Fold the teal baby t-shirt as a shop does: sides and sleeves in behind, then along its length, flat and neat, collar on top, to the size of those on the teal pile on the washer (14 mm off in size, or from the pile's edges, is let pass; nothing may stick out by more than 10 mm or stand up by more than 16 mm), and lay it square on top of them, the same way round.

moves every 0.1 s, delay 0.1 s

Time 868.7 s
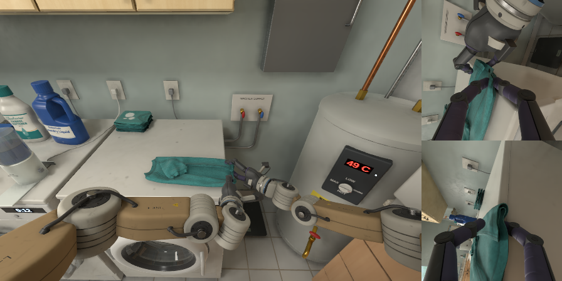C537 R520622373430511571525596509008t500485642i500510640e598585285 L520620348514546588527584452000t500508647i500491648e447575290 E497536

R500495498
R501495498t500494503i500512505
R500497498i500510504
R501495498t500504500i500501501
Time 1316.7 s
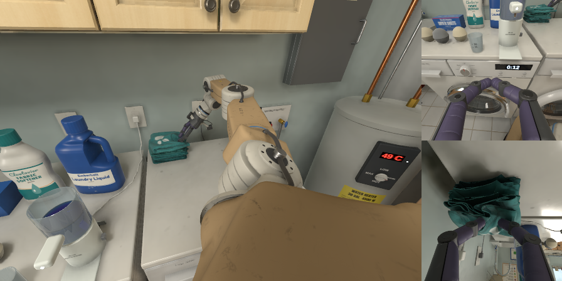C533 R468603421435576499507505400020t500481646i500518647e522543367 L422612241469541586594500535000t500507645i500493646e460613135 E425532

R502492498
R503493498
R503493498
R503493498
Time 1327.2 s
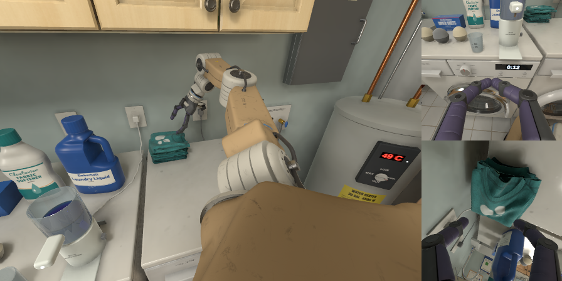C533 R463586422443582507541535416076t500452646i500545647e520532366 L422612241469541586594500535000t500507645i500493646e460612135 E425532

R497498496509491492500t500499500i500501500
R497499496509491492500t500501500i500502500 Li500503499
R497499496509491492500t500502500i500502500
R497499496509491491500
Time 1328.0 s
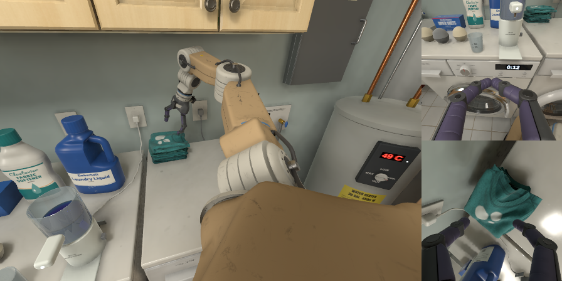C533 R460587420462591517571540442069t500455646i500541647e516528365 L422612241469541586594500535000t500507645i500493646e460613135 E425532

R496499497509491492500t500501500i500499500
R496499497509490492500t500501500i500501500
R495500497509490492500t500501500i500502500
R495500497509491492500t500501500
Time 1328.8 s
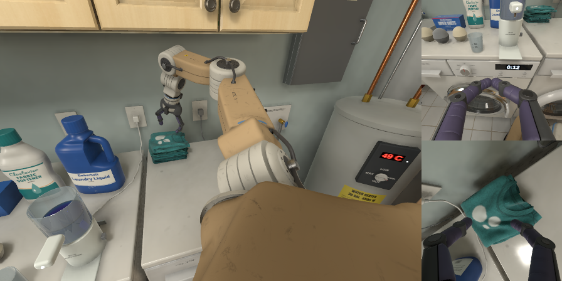C533 R456588420477592531590532472063t500459646i500539647e513526364 L422612241469541586594500535000t500507645i500493646e460613135 E425532

R494501497509491492500t500501500i500501500
R494501497509491492500i500501500
R494502497509491492500t500500501i500501500e490503500
R493502497509490492500t500501500e491504500
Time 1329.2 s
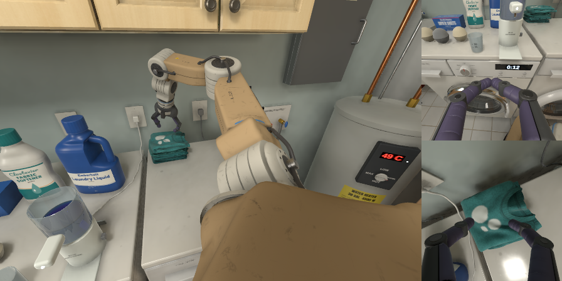C533 R453590420484590540596523487058t500462646i500537647e510525364 L422612241469541586594500535000t500507645i500493646e460613135 E425532

R493502497509490492500i500499500e491501499 Li500504498
R493502497509491492500t500504499i500494499e489499498
R492502497509491492500t500501500i500499500e489500498
R492503497509491492500t500505499i500493499
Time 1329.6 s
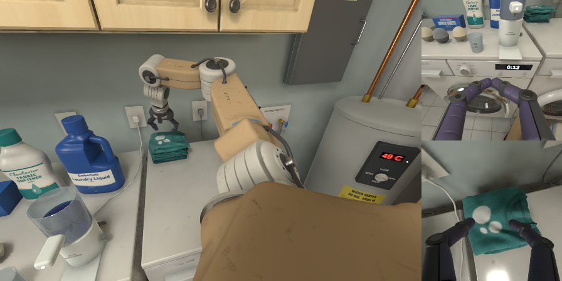C533 R450592419489585551599510505053t500465646i500534646e506526363 L422612241469541586594500535000t500507645i500494646e460613135 E425532

R493503497508491493500t500500501i500501501
R497501498505494495500
hold
R501498499501500500500i500501500
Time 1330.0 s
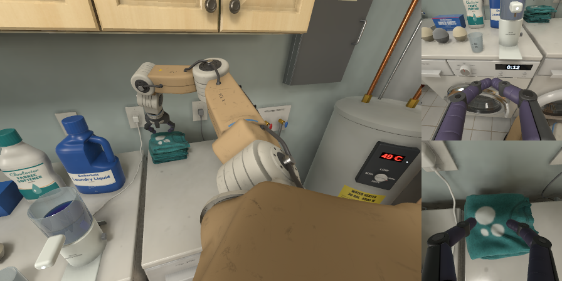C533 R447593419490582557599501516052t500465646i500534647e504526363 L422612241469541586594500535000t500507645i500493646e460613135 E425532

hold
hold
Li500503499
hold
hold
R501498499
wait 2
R496500499t500502500i500499500
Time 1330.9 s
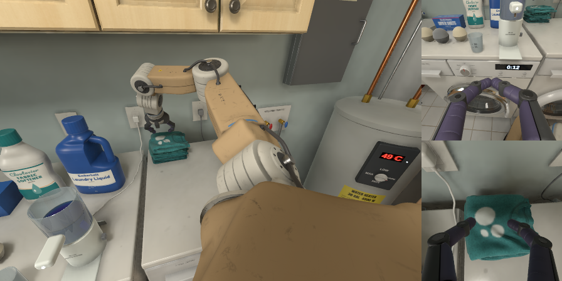C533 R447593419491581558599500516053t500465647i500534647e503526363 L422612241469541586594500535000t500507645i500493646e460613135 E425532

R491502498500500499500t500505499i500493499
R488503497t500503500i500497500
R488503498t500506499i500493499e485507497
R488504498t500501500i500500501e486507497
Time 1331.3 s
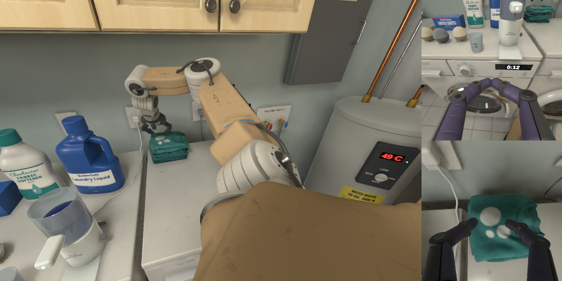C533 R443595419491581558599500515044t500469646i500530646e498527362 L422612241469541586594500535000t500507645i500493646e460613135 E425532

R488505498t500505499i500492499
R488503497t500501500i500500501
R488503497t500505499i500493498
R488503498t500502500i500499500
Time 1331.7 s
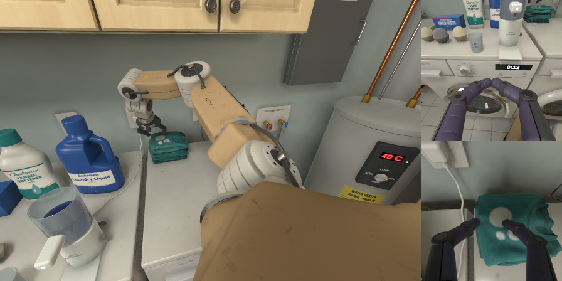C533 R438598419492581558599499515036t500473646i500526646e492529360 L423612241469541586594500535000t500507645i500493646e460613135 E425532

R488503498t500504499i500492498e486508495
R493502498t500499501i500501501e492507497
R499500498t500499501e497504499
hold
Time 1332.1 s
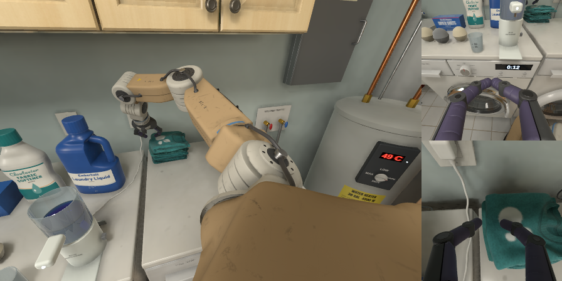C533 R434599419491581558599499516032t500474646i500523646e489530359 L423612241469541586594500535000t500507645i500493646e460613135 E425532

hold
R500498499500499500500i500501500
R499498499501497498500i500501500
R499498499503495495500i500501500
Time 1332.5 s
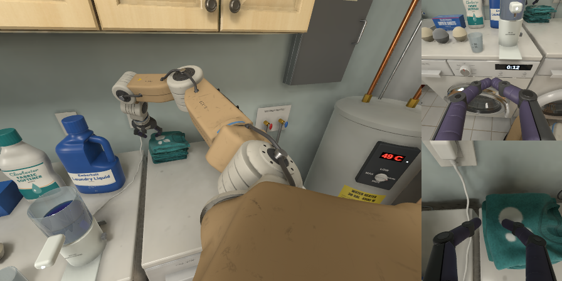C533 R434599419491581558599499516034t500474646i500525647e489530359 L423612241469541586594500535000t500507645i500493646e460613135 E425532

R498498499504493494500i500501500
R498499499504493494500t500499500i500501500
R499499499504493494500
R500499499504493494500i500501500e496506500
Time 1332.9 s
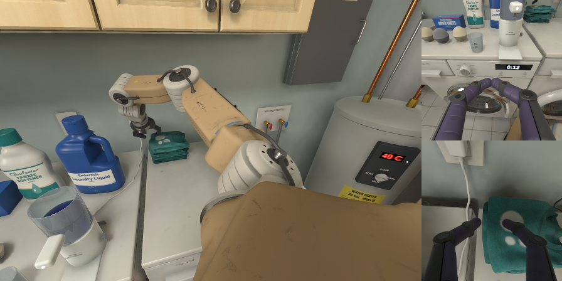C533 R433599419492579561596489527036t500473646i500526647e487530358 L423612241469541586594500535000t500507645i500493646e460613135 E425532

R500499500504493494500
R500499500504493494500
R499499499504493494500
R500499499504493494500t500499500i500501500
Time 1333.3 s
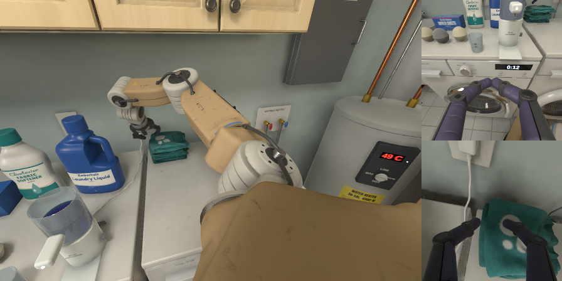C533 R432599420493576565591478535037t500473646i500526647e486532358 L423612241469541586594500535000t500507645i500493646e460613135 E425532

R501500499504493494500
R501500499504493494500
R501500499504493494500 Li500504498
R501500498504493494500t500499500
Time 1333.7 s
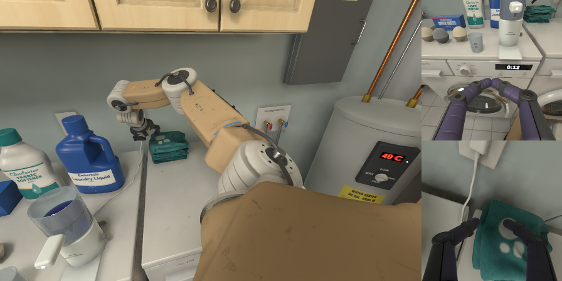C533 R432600420493573568585468543038t500472646i500527647e486532358 L423612241469541586594500535000t500507645i500493646e460613135 E425532

R501500498504493494500e499507502
R501500499504494494500i500501500 Li500504499
R501502499505495494500
R501503498506496493500t500499500i500501500
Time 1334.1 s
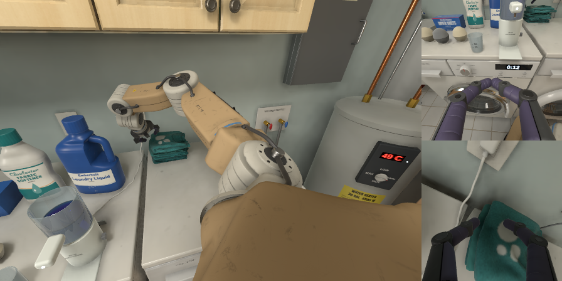C533 R432601420493569572577458548040t500471646i500528647e486534358 L423612241469541586594500535000t500507645i500493646e460613135 E425532

R502504498505497495500i500501500
R502504499505498496500
R503505499504499497500
R502503498503499497500
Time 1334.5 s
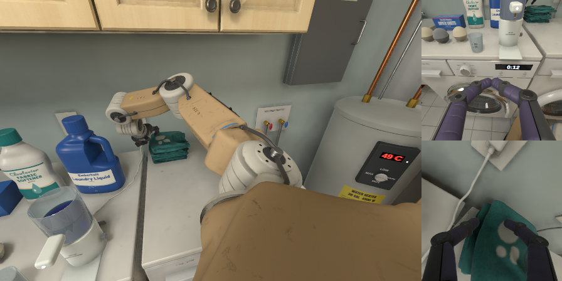C533 R433603420495565576573450547041t500471646i500528647e484535358 L423612241469541586594500535000t500507645i500494647e460613135 E425532

R501501498502499498500
hold
hold
Rt500502500i500498500
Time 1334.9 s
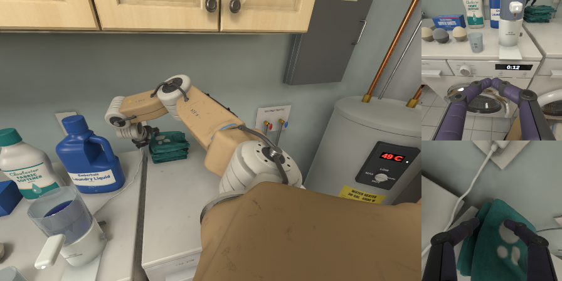C533 R433604420496564577571448547041t500471646i500529647e483536357 L423612241469541586594500535000t500507645i500494647e460613135 E425532

R502499498t500504499i500495499 Li500503498
Rt500503500i500497500
R502499498501500500500t500505499i500493499
Rt500502500i500498500
R501499498t500504499i500494499
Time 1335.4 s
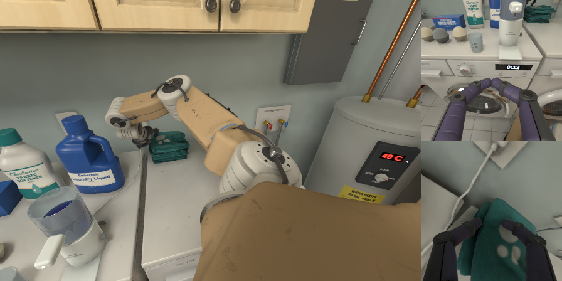C533 R433605420496563578571447547031t500476646i500523646e483536357 L423612241469541586594500535000t500507645i500493646e460613135 E425532

R501499498t500502501i500499501
R502499498500499500500t500503500i500494499
R502499498t500502501i500499501
R502499498t500504499i500494499
